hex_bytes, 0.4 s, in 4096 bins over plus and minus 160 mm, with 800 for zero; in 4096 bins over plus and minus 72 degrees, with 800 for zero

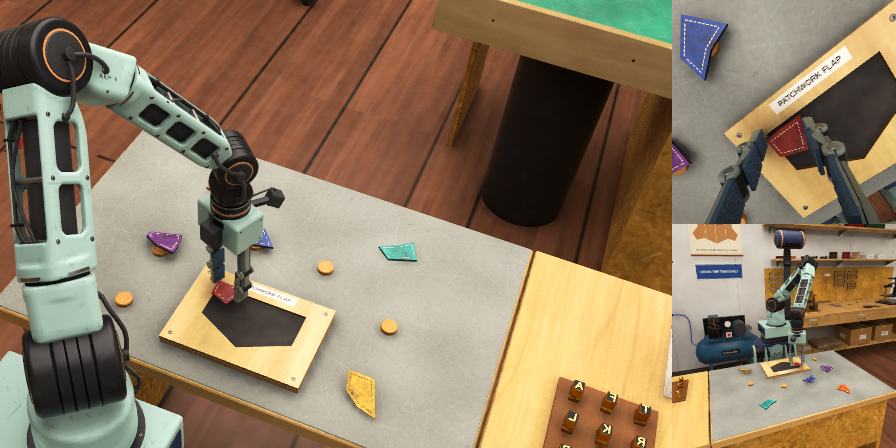R -64 1158 985, 0 100 1, 73 0 -68, 47. Base. Camera 1209, 7 71 70, 99 -10 0

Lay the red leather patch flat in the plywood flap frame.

8028148727F37FA80FB3E800800800
